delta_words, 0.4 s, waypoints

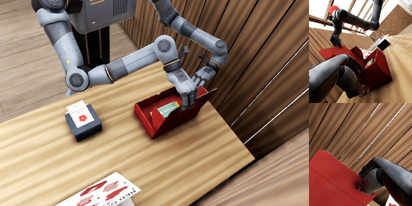R 229 759 479, 20 93 -32, 50 -37 -78, 3, tips 17 34 124, 24 54 125, 6 54 125, -13 55 121. L 329 979 700, -32 79 -53, 54 61 58, 44, tips 17 -16 124, 26 -77 125, 6 -77 124, -15 -76 121. Base. Camera 1055, 12 84 52, 99 -14 0

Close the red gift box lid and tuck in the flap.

R right 1 down 1 near 1 tipaway 0 close 3t503528487i499485492m500492495r500495498 L down 8 tipaway 1 tipright 1 close 15t500500500i499512498m500500500r500500500 B500500500
